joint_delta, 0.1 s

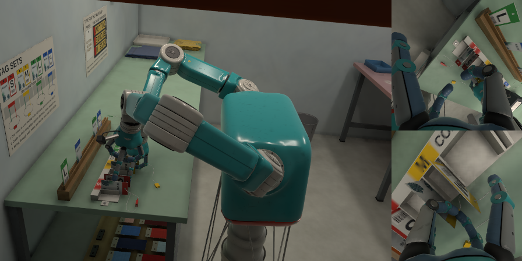R joints 114 34 -106 104 -84 61 89, 448 -66 27, 17 -5 -98, -99 -1 -17, 0, tips 0 -5 110, 75 0 122, 0 6 110, -76 0 122. L joints 130 60 -106 115 -65 58 70, 439 123 186, 20 -17 -96, 98 -1 21, 24, tips 0 18 111, 97 0 108, 0 -19 112, -95 0 110. Torso joints 315. Base. Camera 218 1046 788, 1 -89 -46, -100 -5 8

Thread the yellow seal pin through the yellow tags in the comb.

R500496502498501501502501t500509492i500500500m500487489r501500500 L500500500500500500500499t500500500i499500500m500500500r498500499 B500500500
